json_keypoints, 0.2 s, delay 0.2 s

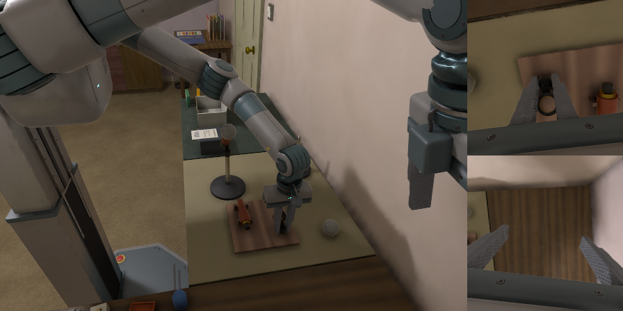R 601 -576 1231, 27 -10 -96, -24 -97 3, 128. L 575 -199 819, 0 0 -100, -100 2 0, 23. Base. Camera 320 -722 1494, 16 80 -58, 98 -20 0
{"right": {"points": [568.8, -564.4, 1345.6, 619.1, -504.4, 1228.4, 583.4, -647.9, 1233.0]}, "left": {"points": [575.3, -199.5, 938.7, 553.8, -198.5, 818.7, 596.7, -199.4, 818.7]}, "base": [0.0, 0.0, 0.000]}

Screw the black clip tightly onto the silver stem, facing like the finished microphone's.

{"right": {"points": [568.7, -564.1, 1345.8, 618.9, -504.2, 1228.5, 583.2, -647.8, 1233.2]}, "left": {"points": [586.3, -169.8, 1004.5, 576.2, -169.5, 884.5, 596.2, -169.8, 884.5]}, "base": [0.0, -0.1, 0.000]}
